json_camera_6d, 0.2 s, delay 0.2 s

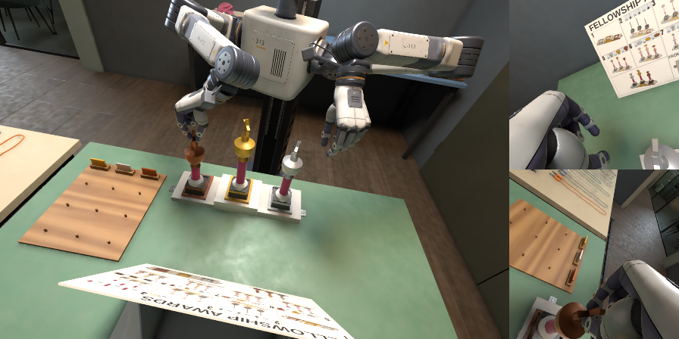R -161 -89 645, -11 71 70, -95 -29 14, 0, tips 14 35 123, 16 55 124, 7 44 66, -9 40 58, -21 40 53. L 172 -53 581, -20 69 69, -15 -72 68, 11, tips 15 -29 125, 16 -65 125, 7 -43 74, -10 -40 66, -21 -39 60. Base. Camera 1417, 12 -71 -69
{"right": {"position": [-0.161, -0.089, 0.645], "rotation": [-0.298, 0.644, -0.704, -0.948, -0.287, 0.139], "gripper": 0.000, "thumb": [0.014, 0.035, 0.123], "index": [0.016, 0.055, 0.124], "middle": [0.007, 0.044, 0.066], "ring": [-0.009, 0.040, 0.058], "little": [-0.021, 0.040, 0.053]}, "left": {"position": [0.172, -0.053, 0.581], "rotation": [-0.969, -0.029, -0.247, -0.151, -0.720, 0.678], "gripper": 0.011, "thumb": [0.015, -0.029, 0.125], "index": [0.016, -0.065, 0.125], "middle": [0.007, -0.043, 0.074], "ring": [-0.010, -0.040, 0.066], "little": [-0.021, -0.039, 0.060]}, "base": [0.000, 0.000, 0.000]}

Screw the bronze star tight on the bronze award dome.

{"right": {"position": [-0.158, -0.101, 0.632], "rotation": [0.083, 0.700, -0.709, -0.990, -0.022, -0.137], "gripper": 0.010, "thumb": [0.015, 0.029, 0.123], "index": [0.015, 0.067, 0.125], "middle": [0.007, 0.042, 0.070], "ring": [-0.009, 0.040, 0.061], "little": [-0.021, 0.039, 0.057]}, "left": {"position": [0.172, -0.054, 0.581], "rotation": [-0.968, -0.030, -0.248, -0.151, -0.720, 0.677], "gripper": 0.010, "thumb": [0.015, -0.029, 0.125], "index": [0.016, -0.065, 0.125], "middle": [0.007, -0.044, 0.074], "ring": [-0.010, -0.040, 0.066], "little": [-0.021, -0.039, 0.060]}, "base": [0.000, 0.000, 0.000]}
